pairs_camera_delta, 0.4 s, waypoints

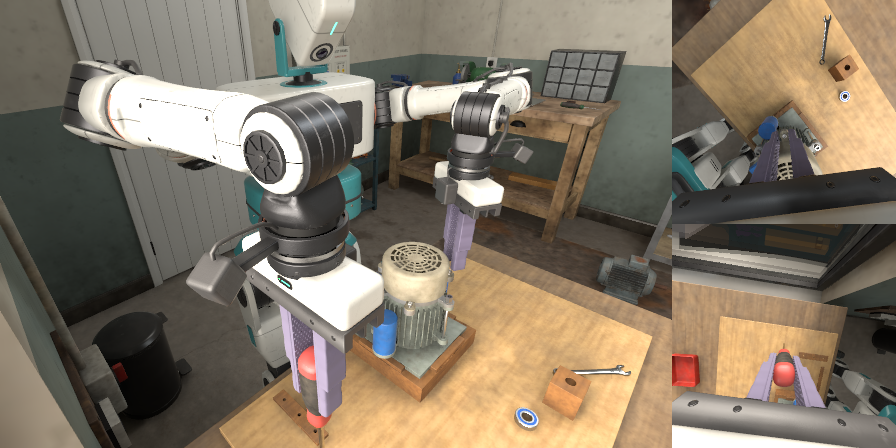R -20 169 386, 3 87 49, -70 -33 63, 29. L 214 63 679, 2 87 49, 26 47 -85, 18. Base. Camera 597, -2 -87 -49

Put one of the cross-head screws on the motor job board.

R: position x=+0 y=+0 z=+0 grip=-28 | L: position x=+0 y=+16 z=+9 rotation rx=-0.1 ry=+0.0 rz=-0.1
